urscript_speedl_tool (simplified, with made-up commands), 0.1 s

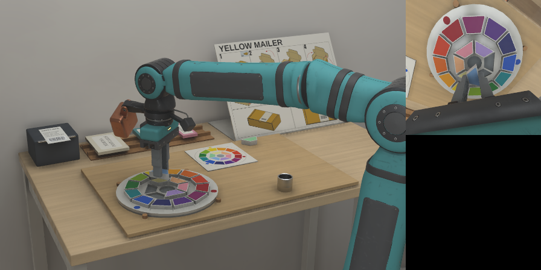R -100 597 1334, 0 100 1, -40 1 -92, 24. Camera 667, 0 36 93, 100 0 0

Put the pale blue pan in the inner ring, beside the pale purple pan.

speedl(in_tool([0.031, 0.071, 0.033, 0.00, -0.01, 0.31]), a=5)
rq_move(255)
